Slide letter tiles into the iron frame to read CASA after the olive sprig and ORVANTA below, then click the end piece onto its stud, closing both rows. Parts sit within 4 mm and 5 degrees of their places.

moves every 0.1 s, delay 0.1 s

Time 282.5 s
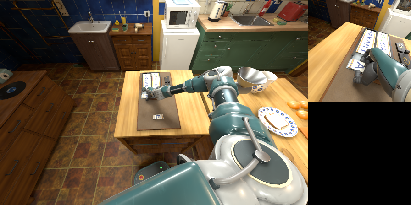C556 R483666377455589498498501600019t518523607i517569608m507545564r490542558l478541552e564572326 E478556

R500500501502500500500t499497500
R500500500504500500500t497495500i499506500m500500501r500500501l501500501
R500499500505499500500t496495500m500499505r500500502l501499503
R500498499506499500500m500500506l500499504
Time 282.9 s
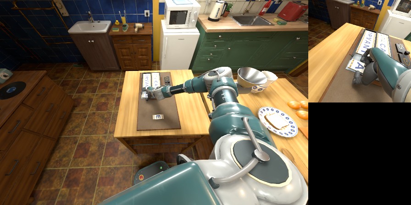C556 R483666378455589500498499600024t518520606i517572608m507545565r491542559l478540553e565573325 E478556

R501498499507499500500t498497500m500500506r499500502l500499504
R501498499507499500500m500500504r499500502l500499504
R500499501507499500500m500499503l500500502
R500499504506499500500r500500502l500500502
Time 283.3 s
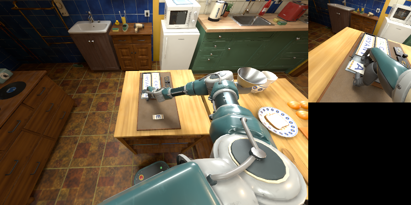C556 R483665378455589507496490599029t516516607i516576608m507544572r490542561l478539558e567576324 E478556

R500499512504499500500r500500502e496503501
R499500518t500500499r500500502l501500501e491500504
R498500521e489500504
R499500521t500501499r500499501e489501504
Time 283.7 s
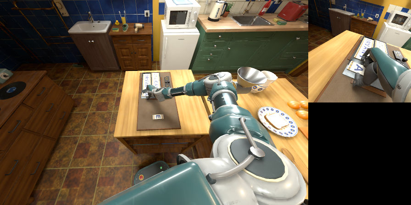C556 R482664384454588512495484599029t516515607i516576608m507543574r490542564l478539560e565577324 E478556

R499500517t499501499r500499501e490501503
R499500511e493502502
R500500507r500499501e496502501
Rt499501499e498502500
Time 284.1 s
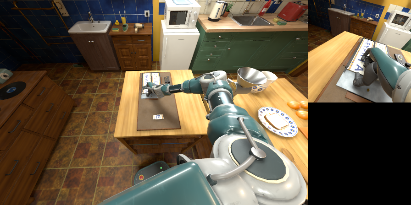C556 R482665390454588511495485599028t516516607i516576608m507543574r490541565l479539560e561577325 E478556

hold
R499499499
R499495498t499501499
R500488498
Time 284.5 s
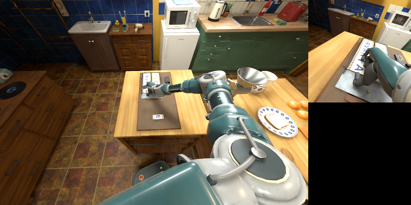C556 R482665392454588511495485599028t516517607i516576608m507543574r490540566l479539560e561577326 E478556

R503476497502497498500t499501499
R508470498503493495500
R515477502504488492500t501500500e511472503
R520487508506483488500e506476503
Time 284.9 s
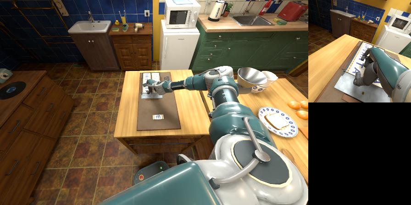C556 R483658391456589512492483598026t515518606i516576608m507543574r490540566l479539560e565570326 E478556

R523493512508481487500e505484501
R523495512510481488500e506490499
R523495511510481488500e508496497
R523495511510481488500
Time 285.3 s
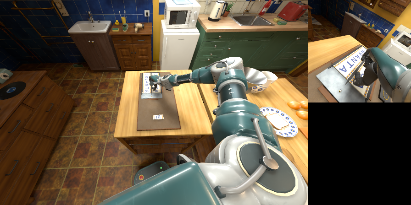C556 R494653396470594513461475589026t516518606i516576608m507543574r490540566l479539560e568562326 E478556

R524496511510481489500
R523498511509481489500
R524499511509481489500
R523500511509481488500
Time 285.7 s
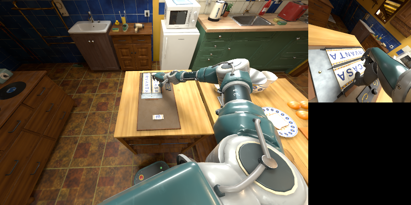C556 R505652402482596520433473569026t516518606i516576608m507543574r490540566l479539560e572563324 E478556

R523501511509482488500
R522501511510482488500
R522502510510481487500
R522502510510481486500
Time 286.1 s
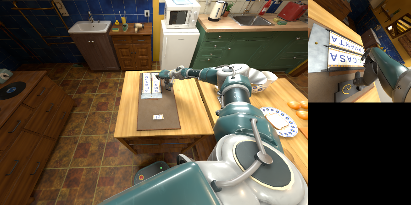C556 R515653407492595529412479544026t516518606i516576608m507543574r490540566l479539560e573567323 E478556

R521503510511481487500
R520504509512480488500
R519503508511482490500
R516502507510485492500
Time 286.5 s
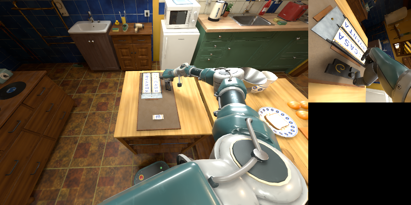C556 R525654413499590543401492513026t516518606i516576608m507543574r490540566l479539560e571572323 E478556

R510504504507489494500
R505505502505494497500
R501504499
hold
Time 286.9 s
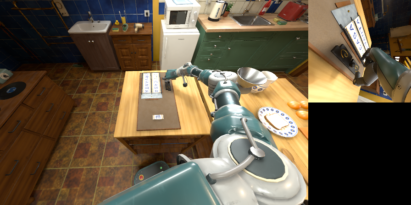C556 R530656416498585553400500495026t516518606i516576608m507543574r490540566l479539560e567576323 E478556

R500498498
hold
Rt500502500i500497500
R499502497t500504500i500495500
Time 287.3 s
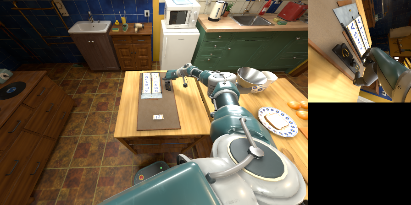C556 R531657416498585553400500495026t516518606i516576608m507543574r490540566l479539560e567576323 E478556

R499506497500500499500
R499510496t500503500i500496500
R499511496i500498500
R499510497
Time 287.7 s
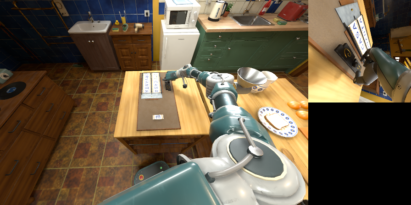C556 R531660416498585553400501495020t516522606i517571608m507543574r490540566l479539560e565578323 E478556

R499507498500500500500
R499503497t500501500i500497499l500500499
R499500497t501501500i500499500
Ri500498500
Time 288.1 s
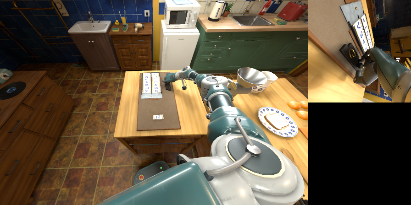C556 R531663416498585553400501495018t516523606i517569608m507543574r490540566l479539560e562581323 E478556

Ri500501500
Ri500501500l500500501
hold
R499497497
R499496497
hold
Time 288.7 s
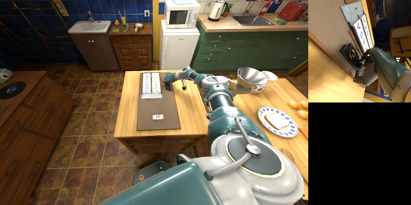C556 R530663415498585553400501495017t517524606i517569607m507543574r490540566l478539560e562581323 E478556

hold
hold
Rt500505500i500495500
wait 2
Rt500502500i500495500
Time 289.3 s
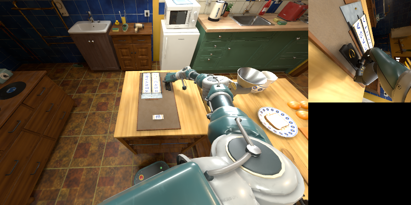C556 R531663415498585553400501495012t517527606i517566608m507543574r490540566l478539560e563580323 E478556

Rt500502500
Ri500495500
Rt500499500i500499500
Rt500505498i501494497m500500499r500500499l501500498
Rt501513494i502488493m500500497r500500497l501500497
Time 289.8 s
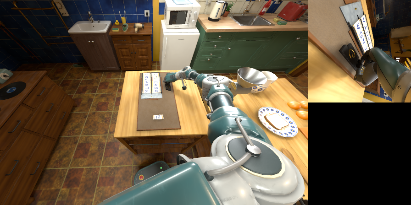C556 R530663415498585553400501495009t517529606i518562608m507543574r490540566l478539560e563580323 E478556

Rt502518492i503484490
R499496498t502516492m500500497r500500497l501500497
R499491497t502517492i503483490m500500497r500500497
R498484496500501500500m500500497l501500498
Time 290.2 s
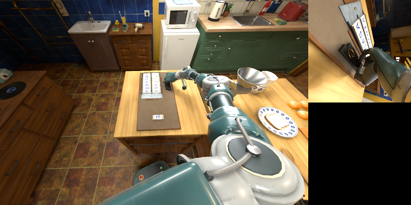C556 R530662416498585553400501495005t518532605i523560607m507543570r490540562l479539556e563580323 E478556

R497475495500504502500i499482490m500500497r500500497l500500498
R492475490500510504500i502482489m500500497l500500498
R485483482501517508500
R479491477502522510500t503516491m500500497r500501498l500501498
